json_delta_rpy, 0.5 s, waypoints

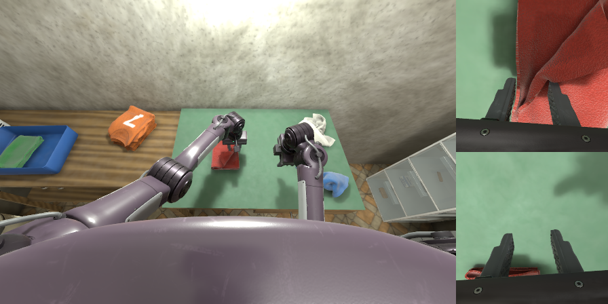R 448 -215 152, 14 0 -99, -99 0 -14, 44. L 564 -34 42, 2 -3 -100, 0 100 -3, 38. Base. Head 0 60. Camera 122 -1 779, 50 0 -87, 0 -100 0

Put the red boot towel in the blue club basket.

{"right": {"position": {"x": 0.0, "y": 0.3, "z": 0.1}, "rotation": {"roll": -0.1, "pitch": 0.0, "yaw": 0.0}}, "left": {"position": {"x": -0.4, "y": -7.7, "z": 0.8}, "rotation": {"roll": -1.2, "pitch": 0.1, "yaw": 0.0}, "grip": 0.46}, "head": {"pan": 0.1, "tilt": 0.0}}
